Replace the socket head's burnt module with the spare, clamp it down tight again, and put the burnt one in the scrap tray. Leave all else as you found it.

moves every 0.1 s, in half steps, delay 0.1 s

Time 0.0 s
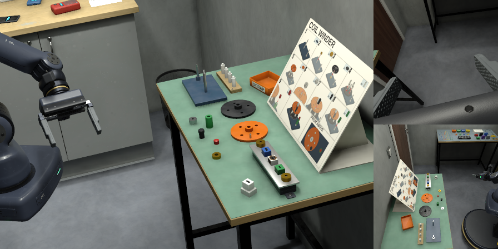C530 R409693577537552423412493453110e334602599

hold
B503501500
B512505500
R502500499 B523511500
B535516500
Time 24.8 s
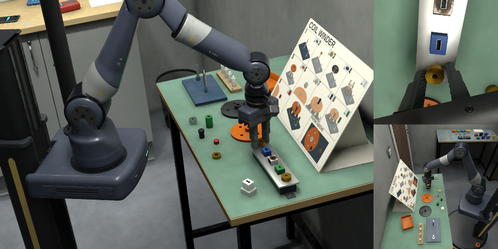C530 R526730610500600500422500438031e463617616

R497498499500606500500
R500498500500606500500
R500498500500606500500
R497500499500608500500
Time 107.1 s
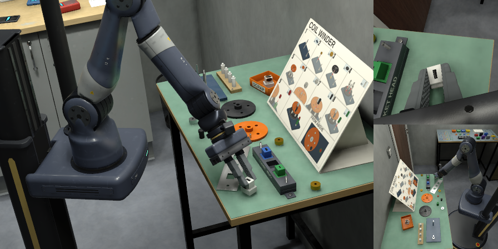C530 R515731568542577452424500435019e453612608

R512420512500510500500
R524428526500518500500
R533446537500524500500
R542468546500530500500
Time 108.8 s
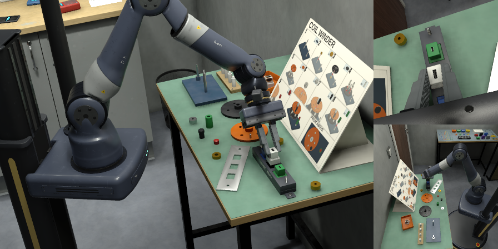C530 R533723588517577439404500473019e464618622

R497500499
R497504499
R497508499
R497510499
R497510499
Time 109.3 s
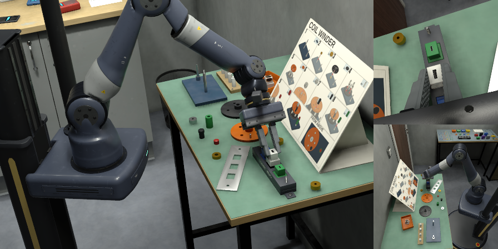C530 R533725588517577439404500473019e465618622

R497508499
R499508498
R500510500
R498508501
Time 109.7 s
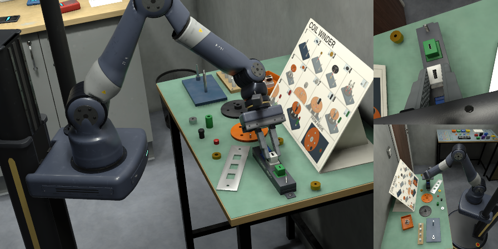C530 R533727587517577439404500473019e466619622

R497508499
R497510499
R497510499
R497508499
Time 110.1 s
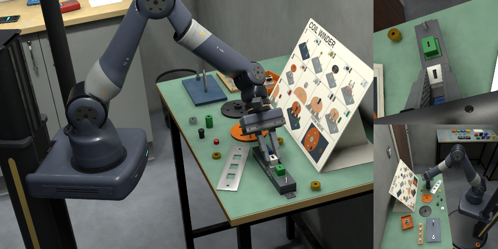C530 R533729587517577439404500473019e467620622

hold
R497498499
hold
hold
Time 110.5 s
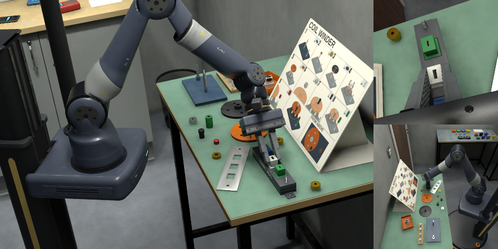C530 R533729587517577439404500473019e468620622

hold
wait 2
R500498500500500500515
hold
hold
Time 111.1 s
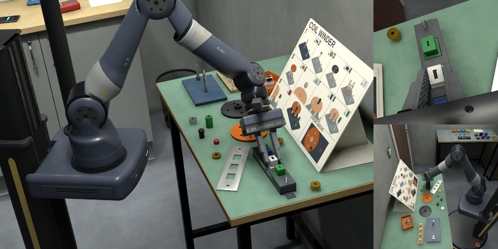C530 R533729588517577439404500473028e468620622

R497500499
R497496499
R497484499
R497466499500502500500
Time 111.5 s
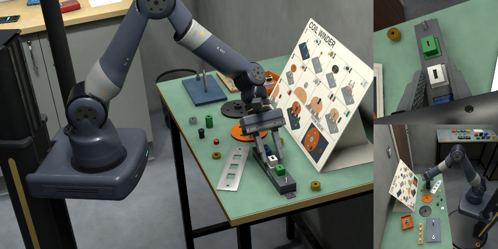C530 R533729588517577439404500473034e468620622

R492452502500506500500
R484446503503508501538
R470454508507514501500
R459468511509522500500
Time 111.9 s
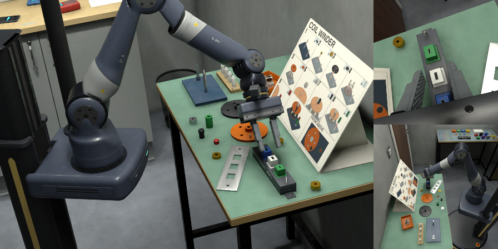C530 R530719588514578439402500478039e462616622

R449482514510528502500
R443490516512532501500
R443498516512532501500
R444504518512532501500
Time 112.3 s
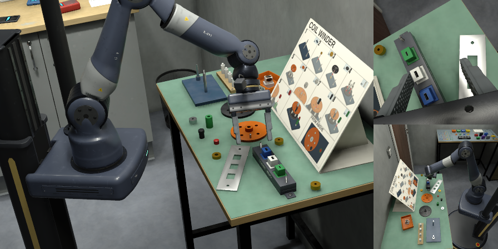C530 R520716592501583444400501499072e456612622

R448516516511530499500
R451528514511528499500
R461540512511522499500
R471550509508516498500
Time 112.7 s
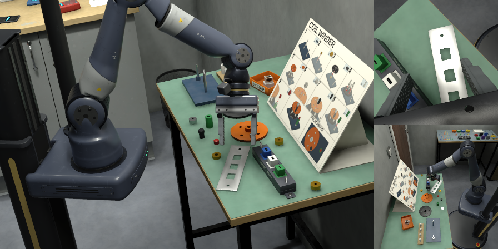C530 R509720595490587452402500520072e454611622

R482546504
R494534501
R497518499500500500500
hold
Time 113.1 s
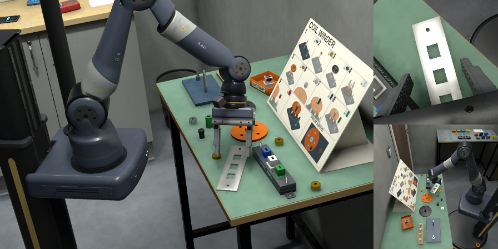C530 R506728596488588454403500525072e457613621

hold
R500498500
R500500500500500500496
R500514500
R500528500
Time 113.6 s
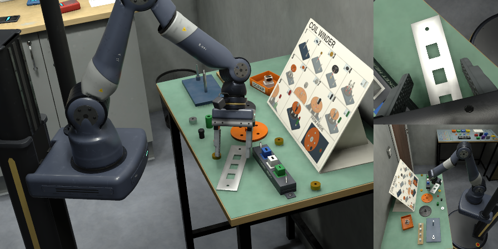C530 R506729596488588454403500526069e458614621

R500536500
R499534498
R499524498
R497514499
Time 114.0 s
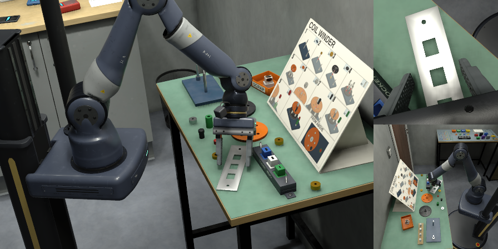C530 R506736596488588454403500526068e463617622

hold
hold
R499500498502500499460
R499500498502500499460
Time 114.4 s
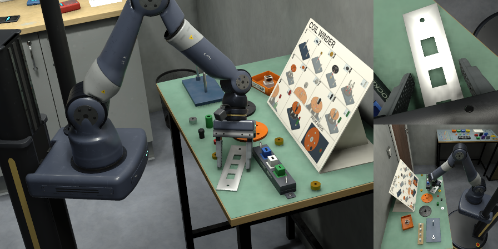C530 R506738596488588454403500526068e464618622

R499500498500500500460
R500500500500500500460
R500500500500500500490
R500500500500500500490
R500500500500500500490
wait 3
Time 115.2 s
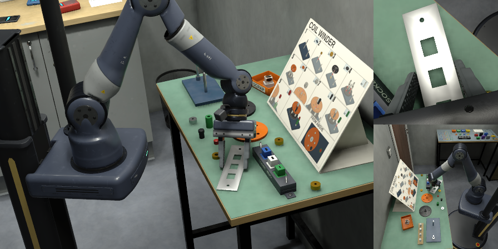C530 R506738596488588455403500526055e464618622

hold
R497484499
R499466498
R499446498
R503436496500498500500
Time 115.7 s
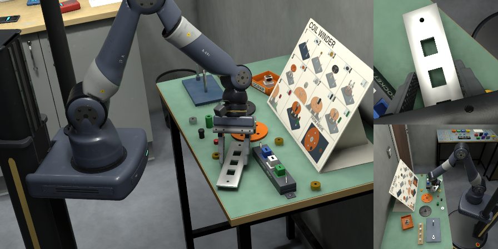C530 R506733596488588455403500526055e462616621

R514442493499490498500
R529458486500482500500
R544470481498476501500
R554480478500470500500
